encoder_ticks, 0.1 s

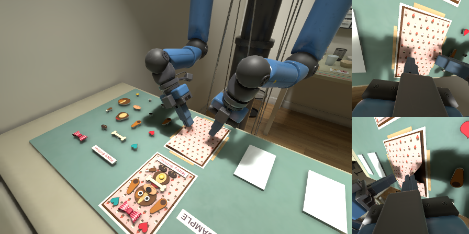R joints 1 -4 107 35 -97 14, 429 -97 57, 8 57 -82, -12 -81 -57, 1. L joints -24 5 102 16 -99 20, 427 -6 52, 0 -29 -96, -14 -95 29, 0. Torso joints 755. Base. Camera 866 81 423, -72 -37 -59, -47 89 1
2062,2003,3264,2444,949,2202,1,1772,2100,3208,2228,920,2272,0,755,0,0,2048

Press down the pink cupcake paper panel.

2061,2002,3259,2442,955,2199,0,1759,2137,3155,2249,957,2282,0,755,0,0,2048
